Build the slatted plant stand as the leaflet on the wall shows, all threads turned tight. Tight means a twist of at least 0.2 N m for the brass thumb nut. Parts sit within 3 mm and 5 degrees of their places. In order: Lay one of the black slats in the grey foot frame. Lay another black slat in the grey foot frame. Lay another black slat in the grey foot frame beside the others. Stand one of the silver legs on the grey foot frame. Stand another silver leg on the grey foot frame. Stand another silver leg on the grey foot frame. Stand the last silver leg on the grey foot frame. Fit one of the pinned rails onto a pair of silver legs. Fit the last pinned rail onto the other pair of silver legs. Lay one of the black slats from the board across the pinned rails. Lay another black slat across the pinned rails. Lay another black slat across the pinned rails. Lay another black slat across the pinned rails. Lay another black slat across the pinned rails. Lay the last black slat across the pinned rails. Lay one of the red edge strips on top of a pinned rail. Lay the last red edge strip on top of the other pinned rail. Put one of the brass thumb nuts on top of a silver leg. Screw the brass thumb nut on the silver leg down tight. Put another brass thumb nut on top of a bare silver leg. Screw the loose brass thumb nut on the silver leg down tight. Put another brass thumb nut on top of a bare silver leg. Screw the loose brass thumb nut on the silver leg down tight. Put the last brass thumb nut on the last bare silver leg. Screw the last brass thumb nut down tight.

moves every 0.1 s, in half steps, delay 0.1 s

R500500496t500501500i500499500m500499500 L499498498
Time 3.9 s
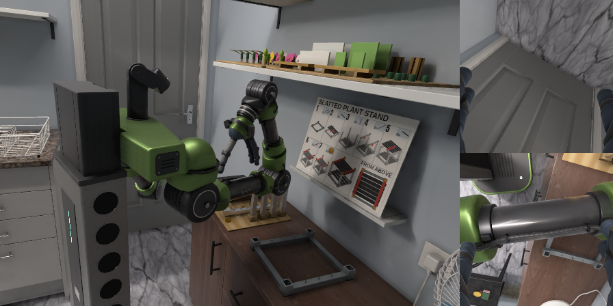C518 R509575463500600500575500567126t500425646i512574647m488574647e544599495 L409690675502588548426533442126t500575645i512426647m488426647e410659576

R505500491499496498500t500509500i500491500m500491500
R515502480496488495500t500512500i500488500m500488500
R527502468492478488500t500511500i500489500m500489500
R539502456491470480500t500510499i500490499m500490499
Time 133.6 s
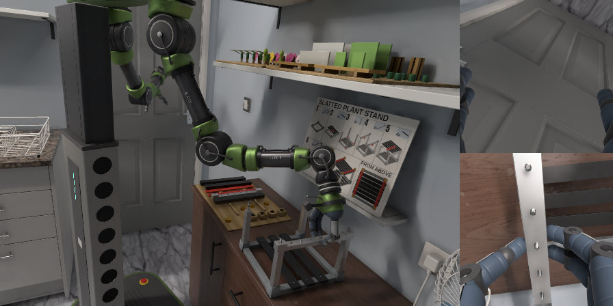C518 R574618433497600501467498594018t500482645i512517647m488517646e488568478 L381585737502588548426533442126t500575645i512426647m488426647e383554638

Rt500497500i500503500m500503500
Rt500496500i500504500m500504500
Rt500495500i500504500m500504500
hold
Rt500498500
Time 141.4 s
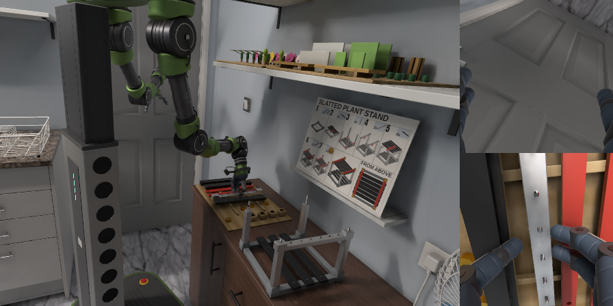C518 R520652570498600504461496592029t500477645i512523647m488523646e465574516 L381585737502588548426533442126t500575645i512426647m488426647e383554638

R497498503492498497500t500512496i500490497m500491498
hold
Rt500494502i500503501m500502501
Rt500491504i500505503m500504502
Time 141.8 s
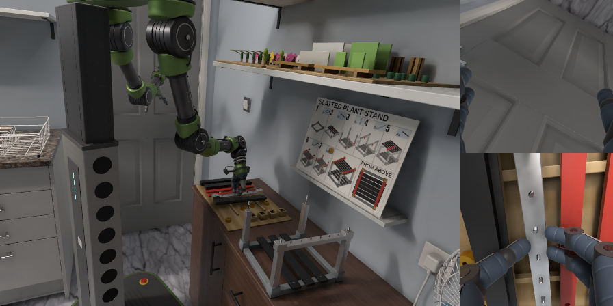C518 R520652570500600500461500592014t500486642i512517645m488517645e465574517 L381585737502588548426533442126t500575645i512426647m488426647e383554638

Rt500489504i500506503m500505502
Rt500495502i500502501m500502501
Rt500499500
R501500497t500502499
R499504498
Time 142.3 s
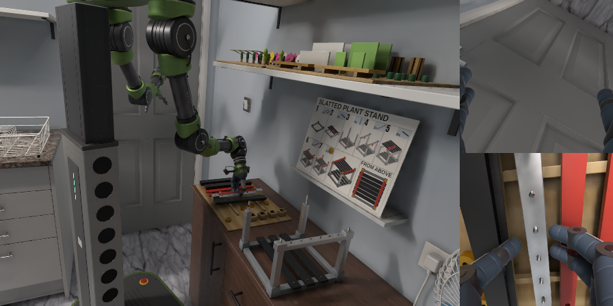C518 R520652570500600500461500592028t500476646i512521647m488521647e465574517 L381585737502588548426533442126t500575645i512426647m488426647e383554638

R499508498
R499508498
hold
hold
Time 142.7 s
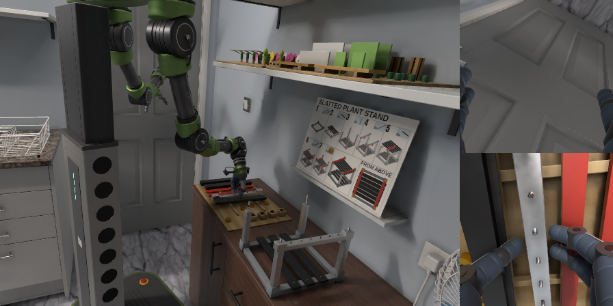C518 R520653570500600500460500592027t500478645i512521647m488521647e466573518 L381585737502588548426533442126t500575645i512426647m488426647e383554638

hold
Rt500505500i500494500m500494500
hold
Rt500505500i500494500m500494500
Rt500501500i500499500m500498500
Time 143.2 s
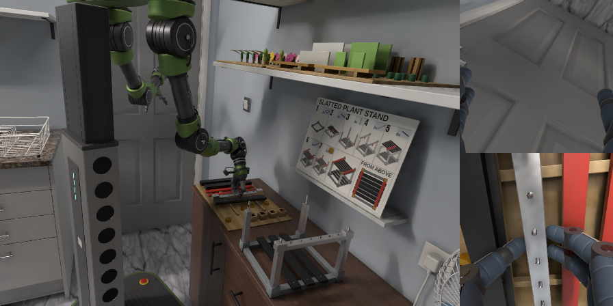C518 R520654570500600500461500592020t500481646i512517647m488517648e466573518 L381585737502588548426533442126t500575645i512426647m488426647e383554638

Rt500506498i500495498m500495498
Rt500511495i500492496m500491496
Rt500515493i500489495m500489495
Rt500514494
Rt500513495i500489496m500489496
Ri500488496m500488496
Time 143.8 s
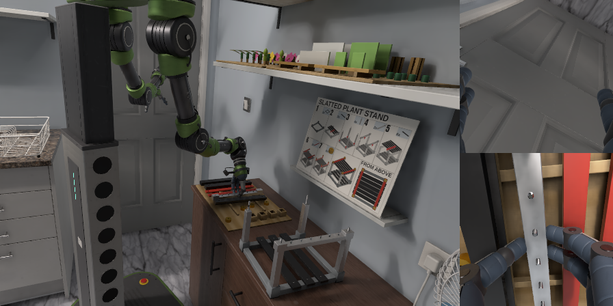C518 R520654570500600500461500592017t500483644i512517646m488517647e466573518 L381585737502588548426533442126t500575645i512426647m488426647e383554638

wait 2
R499480498
R500462496
R506448484
R516442468
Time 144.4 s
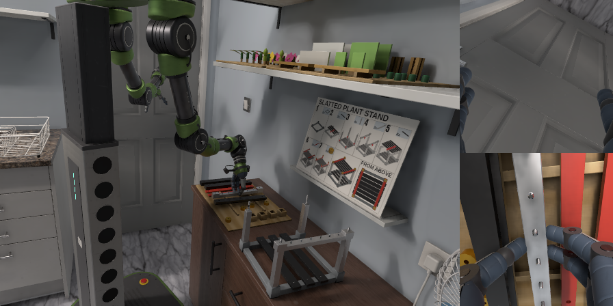C518 R520650570500600500460500592017t500483644i512517646m488517647e465574517 L381585737502588548426533442126t500575645i512426647m488426647e383554638

R529432443
R539426421500502500500
R545426400500504500500
R545432392
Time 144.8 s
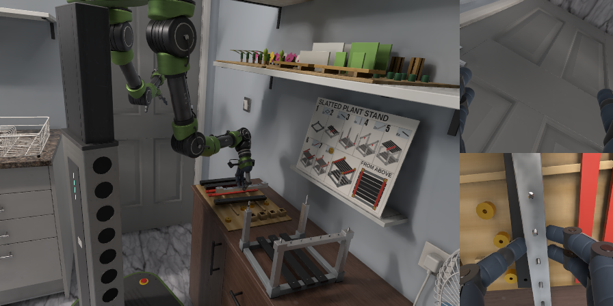C518 R525639561500600500461500592017t500483644i512517646m488517647e463575511 L381585737502588548426533442126t500575645i512426647m488426647e383554638

R544436385
R544440383500502500500
R542444380497504499500
R539446379497504499500
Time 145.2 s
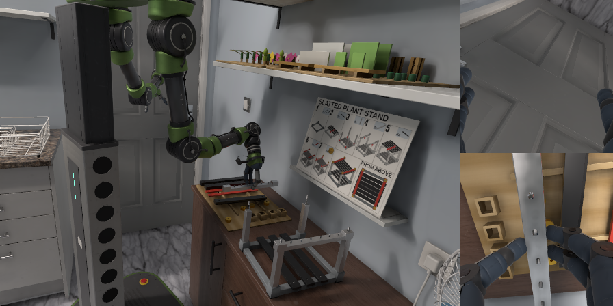C518 R533627539499600501463499593017t500483644i512517646m488517647e459577501 L381585737502588548426533442126t500575645i512426647m488426647e383554638

R539446379497504499500
R537446380500504500500
R537444380500504500500
R535444379
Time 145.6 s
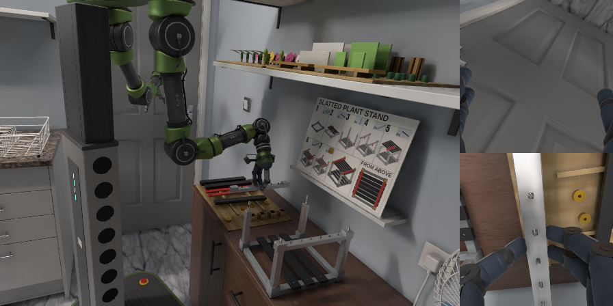C518 R539619521499600501465499594017t500483644i512517646m488517647e458578498 L381585737502588548426533442126t500575645i512426647m488426647e383554638

R535446379497502499500
R534450381497502499500
R532456391
R528464408
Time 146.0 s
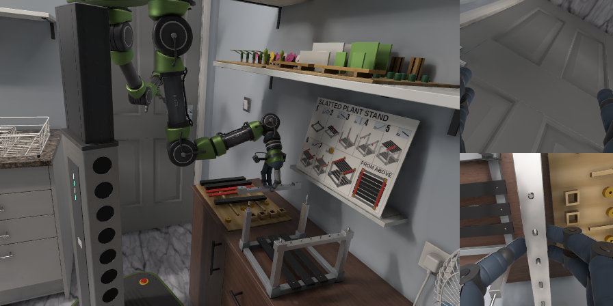C518 R546609498499600500466499594017t500483644i512517646m488517647e460578496 L381585737502588548426533442126t500575645i512426647m488426647e383554638

R520476434
R512490459
hold
hold
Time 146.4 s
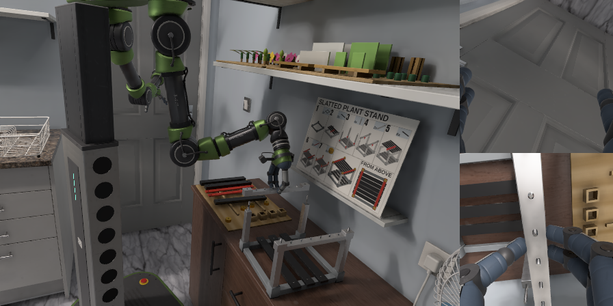C518 R549606490500600500466500594017t500483644i512517646m488517647e462577495 L381585737502588548426533442126t500575645i512426647m488426647e383554638

R499500498
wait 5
R499500498
hold
hold
R501502484503500501500
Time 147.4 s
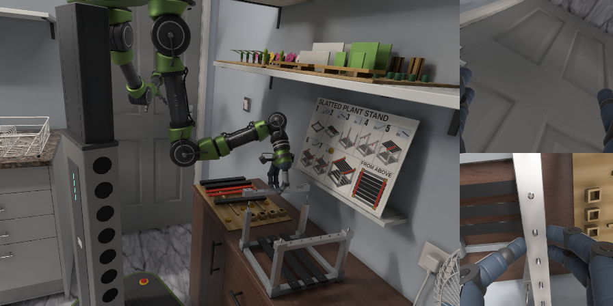C518 R549606490500600500466500594017t500483644i512517646m488517647e462577495 L381585737502588548426533442126t500575645i512426647m488426647e383554638

R506504471505502502500t500512496
R510506460507502501500
R511506462
R507504473504500500500
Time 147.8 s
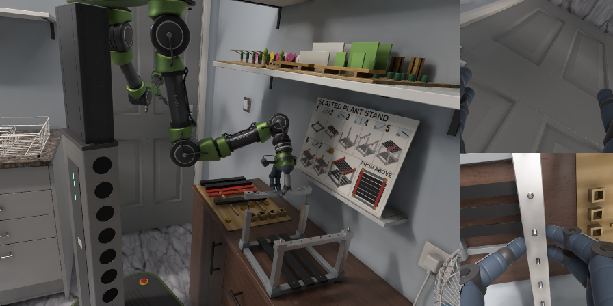C518 R550607485499600503467497594017t500482645i512516646m488516647e463577494 L381585737502588548426533442126t500575645i512426647m488426647e383554638

hold
R499504494
R499510498
R497514499
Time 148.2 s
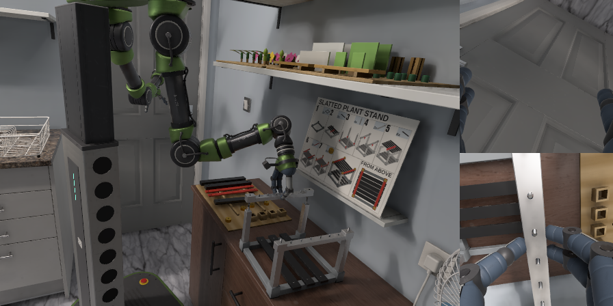C518 R551608483499600504467496594017t500482645i512516646m488516647e463577494 L381585737502588548426533442126t500575645i512426647m488426647e383554638

R499514498
R499508498
hold
hold
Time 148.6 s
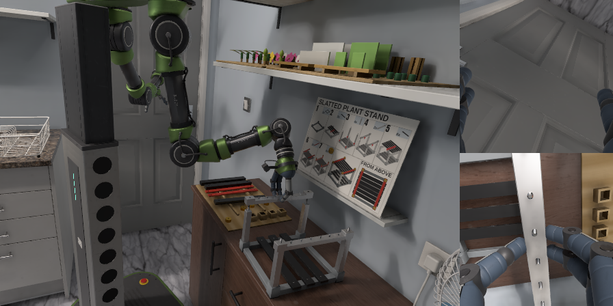C518 R551610483499600504467496594017t500482645i512516646m488516647e462577494 L381585737502588548426533442126t500575645i512426647m488426647e383554638

hold
R499514498
R499528498
R499540498
R499538498
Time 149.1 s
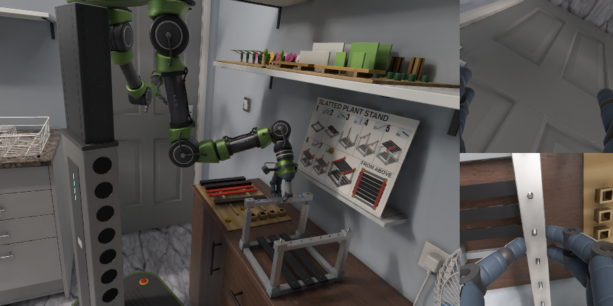C518 R551613483499600504467496594017t500482645i512516646m488516647e462577494 L381585737502588548426533442126t500575645i512426647m488426647e383554638

R499526498
R497514499t500509497i500491497m500491497
Rt500503499i500497499m500497499
Rt500499500i500501500m500501500
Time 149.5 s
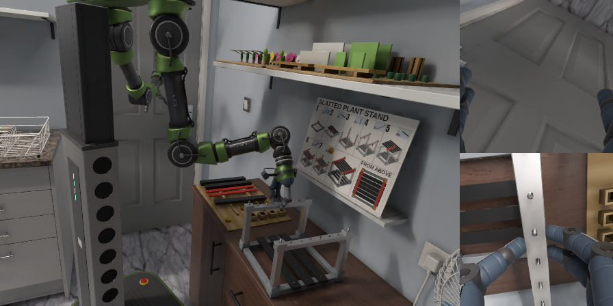C518 R551617483499600504467496594017t500482645i512516646m488516647e461577494 L381585737502588548426533442126t500575645i512426647m488426647e383554638

Rt500498500i500502500m500502500
Rt500497500i500503500m500503500
Rt500496500i500504500m500504500
hold
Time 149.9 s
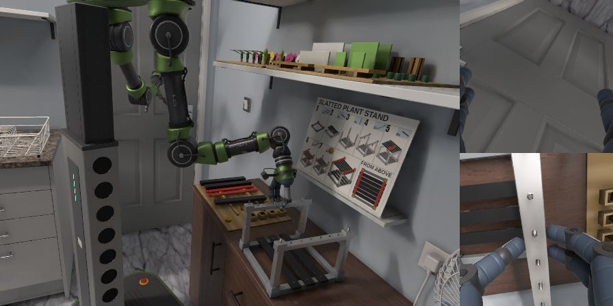C518 R550618483499600504467496594022t500479645i512519647m488519647e461578494 L381585737502588548426533442126t500575645i512426647m488426647e383554638

Rt500498500i500503500m500503500
Ri500502500m500502500
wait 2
R501480497t500499501
R499462498499502498500t500495501i500504500m500504500
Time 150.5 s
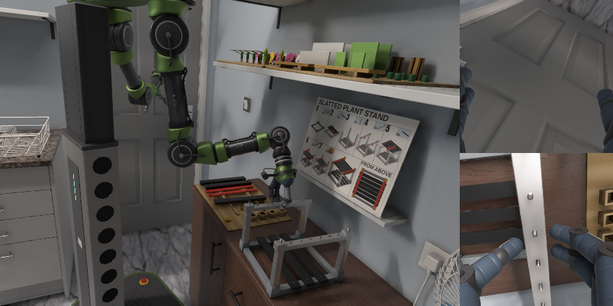C518 R550618483499600504467496594029t500477645i512523647m488523647e461578494 L381585737502588548426533442126t500575645i512426647m488426647e383554638

R498444505499514489500t500494501i500505500m500505500
R495438518501528478500t500495500i500505500
R493444532504546465500
R490456546508558459500
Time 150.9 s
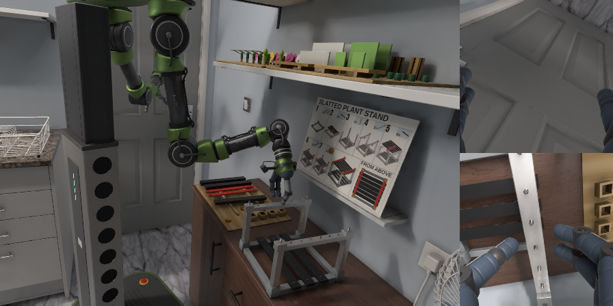C518 R551610484504600503473498596038t500472646i512527647m488527647e460578494 L381585737502588548426533442126t500575645i512426647m488426647e383554638

R486484557515566460500
R483512565521568464500
R481542570528568470500
R480564573534566473500
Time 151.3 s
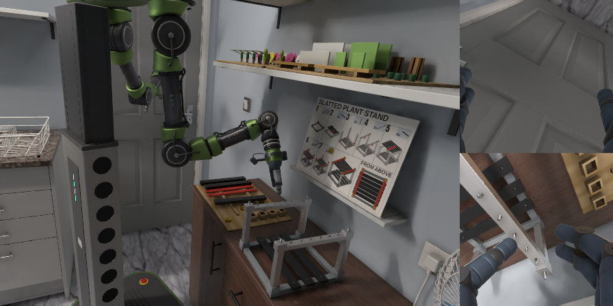C518 R549606494529596504509493599040t500471646i512528647m488528647e454578494 L381585737502588548426533442126t500575645i512426647m488426647e383554638

R478580576539566480500
R477588581544568486500
R477590581548570495500
R478586582549572502500
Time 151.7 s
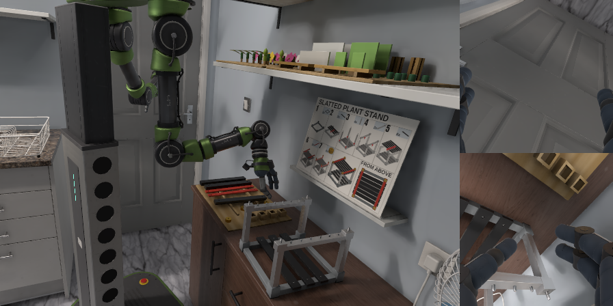C518 R546618508544589509544470585040t500471646i512528647m488528647e448578493 L381585737502588548426533442126t500575645i512426647m488426647e383554638

R481576579549572511500
R483564578548572518500
R485550573546574523500
R486538570543574527500
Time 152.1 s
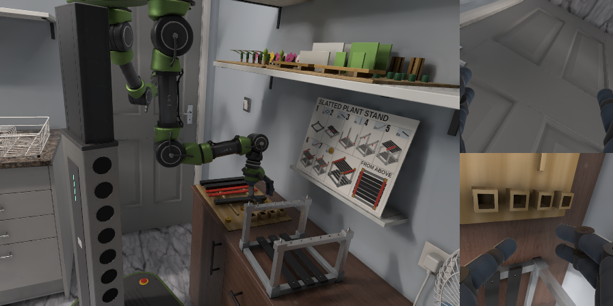C518 R543632522546588514574453548040t500471646i512528647m488528647e449578493 L381585737502588548426533442126t500575645i512426647m488426647e383554638

R489528567538574531500
R490520564535574533500
R491514561529576535500
R491510561525578535500
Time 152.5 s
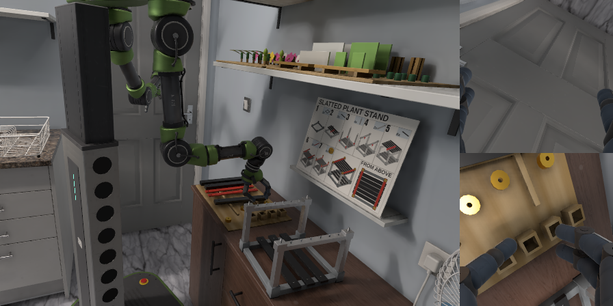C518 R540638534538591515592462501040t500471646i512528647m488528647e454578495 L381585737502588548426533442126t500575645i512426647m488426647e383554638

R492510561519578537500
R492510559515578537500
R492510559510580537500
R490512560505580535500
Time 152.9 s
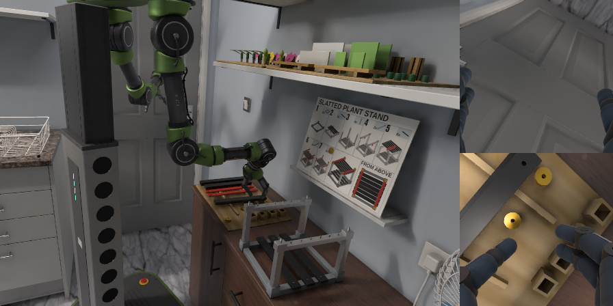C518 R538640545524596512587484454040t500471646i512528647m488528647e460577498 L381585737502588548426533442126t500575645i512426647m488426647e383554638

R490516560502582532500
R491518557498580529500
R492518550494572525500
R493518543494560520500
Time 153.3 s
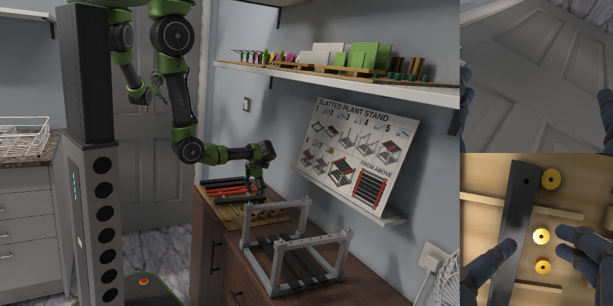C518 R536643557507600504553500415040t500471646i512528647m488528647e465576502 L381585737502588548426533442126t500575645i512426647m488426647e383554638

R495518527495540513500
R497516512
R499510503
R499506498500502500500
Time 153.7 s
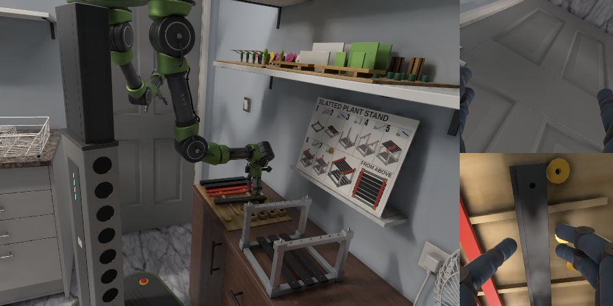C518 R536646562500600500533500406040t500471646i512528647m488528647e467576503 L381585737502588548426533442126t500575645i512426647m488426647e383554638

hold
hold
hold
R497510497
R497522497
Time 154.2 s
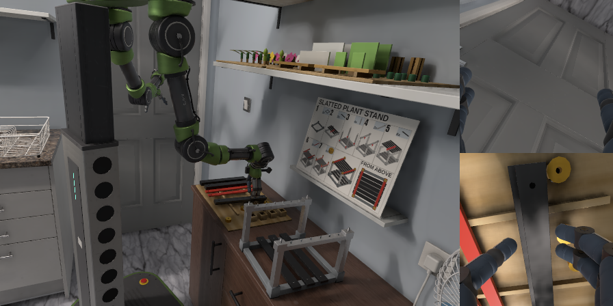C518 R535647562500600500532500405040t500471646i512528647m488528647e467576503 L381585737502588548426533442126t500575645i512426647m488426647e383554638

R497530497
R497528499
R497518503
R497510508
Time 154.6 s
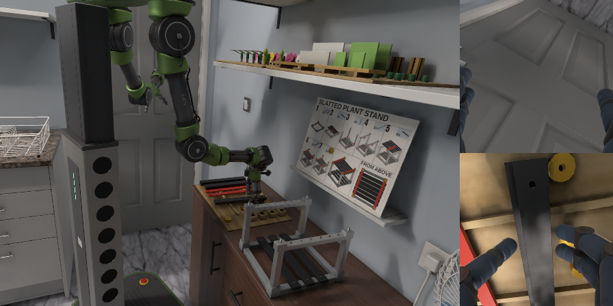C518 R535652562500600500532500405040t500471646i512528647m488528647e467576504 L381585737502588548426533442126t500575645i512426647m488426647e383554638

R497502508
hold
hold
hold
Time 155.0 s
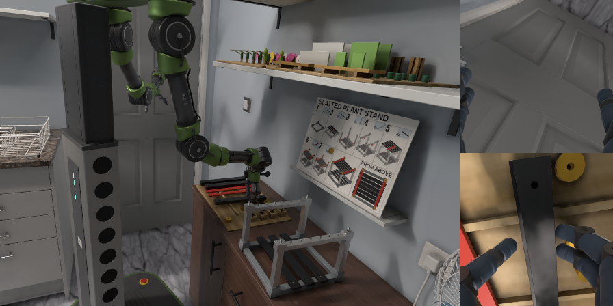C518 R534652563500600500532500405040t500471646i512528647m488528647e467576504 L381585737502588548426533442126t500575645i512426647m488426647e383554638

Rt500505500i500495500m500494500
hold
Rt500505500i500495500
Rt500505500i500495500m500494500
Rt500505500i500495500m500494500
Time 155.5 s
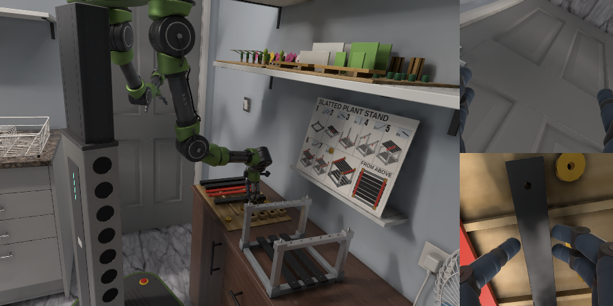C518 R534652563500600500532500405030t500475646i512523647m488523647e467576504 L381585737502588548426533442126t500575645i512426647m488426647e383554638

Rt500501500i500495500m500499500
Ri500498500
Rt500507498i500496499m500494498
Rt500513496i500493498m500490497
Rt500517494i500490496m500487496
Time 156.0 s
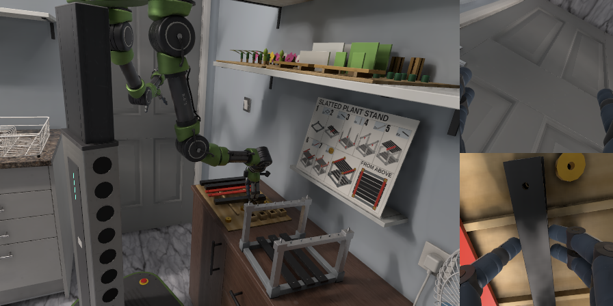C518 R534652563500600500532500405026t500477646i512520647m488521647e467576504 L381585737502588548426533442126t500575645i512426647m488426647e383554638

Rt500515495i500489496
Rm500486496
hold
hold
R501480497
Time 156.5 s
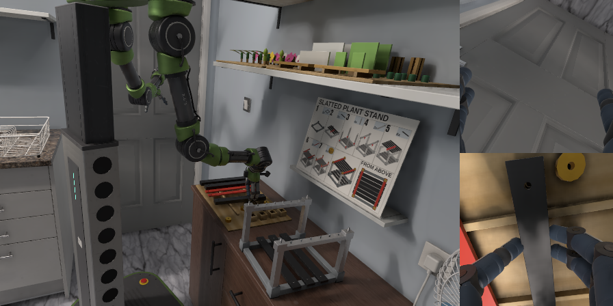C518 R534652563500600500532500405025t500479645i512520647m488521647e467576504 L381585737502588548426533442126t500575645i512426647m488426647e383554638

R502464495
R506454484500506500500
R511452466500514500500
R524444441500526500500
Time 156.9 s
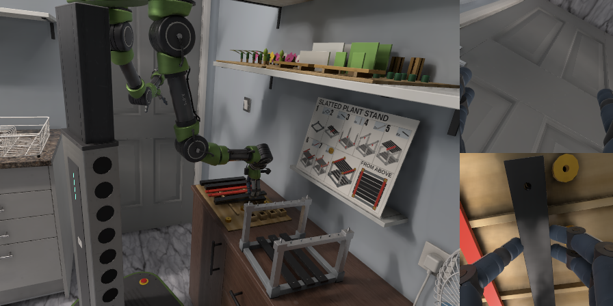C518 R535647562500600500530500405025t500479645i512520647m488521647e466576503 L381585737502588548426533442126t500575645i512426647m488426647e383554638

R533434419501534502500
R540428405501540502500
R542426399500542500500
R542426399500544500500
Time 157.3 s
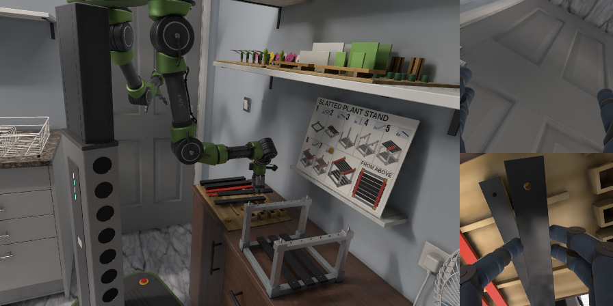C518 R541636549500600501511501401025t500479645i512520647m488521647e462577498 L381585737502588548426533442126t500575645i512426647m488426647e383554638

R541424398500544500500
R541424398500542500500
R541424398500542500500
R541426398500542500500
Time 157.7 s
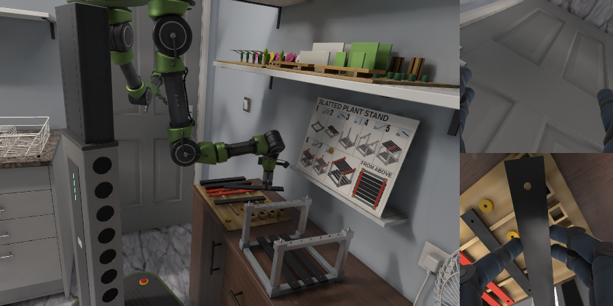C518 R547625534500600502488501401025t500479645i512520647m488521647e461577496 L381585737502588548426533442126t500575645i512426647m488426647e383554638

R540428396500542500500
R541434393500542500500
R545438392500542500500
R546446389500542500500
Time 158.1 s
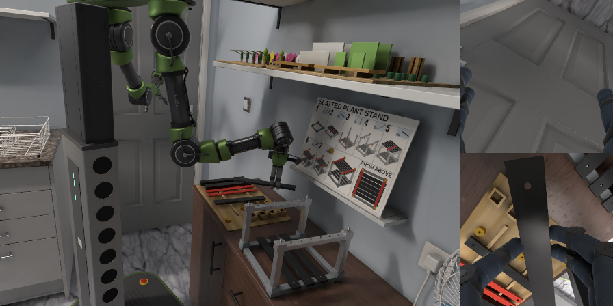C518 R554612516500600502464502407025t500479645i512520647m488521647e464577494 L381585737502588548426533442126t500575645i512426647m488426647e383554638

R549454385498544501500
R550464383499544503500
R552474382500544504500
R553486379500544504500
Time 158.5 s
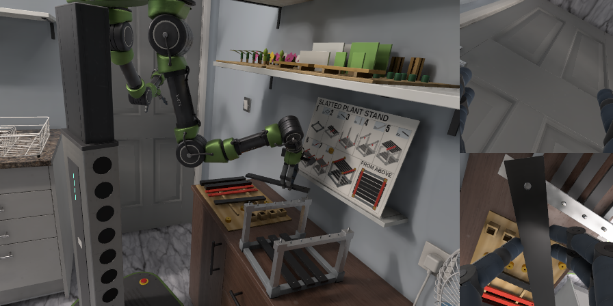C518 R564604495500600502438502421025t500479645i512520647m488521647e473575489 L381585737502588548426533442126t500575645i512426647m488426647e383554638

R554496378501544502500
R555504380501544502500
R556512382501546502500
R557520384501544502500
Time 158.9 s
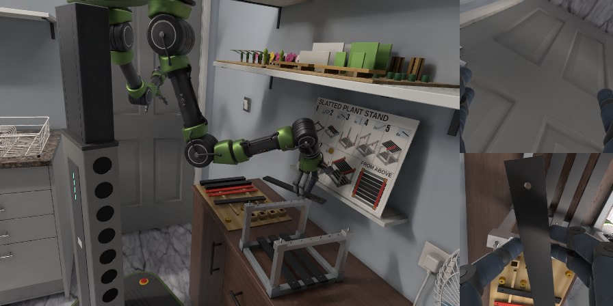C518 R572603477499600503422501437025t500479645i512520647m488521647e479573485 L381585737502588548426533442126t500575645i512426647m488426647e383554638

R555524389500542500500
R546526404498536501500
R537524426500530500500
R521520455
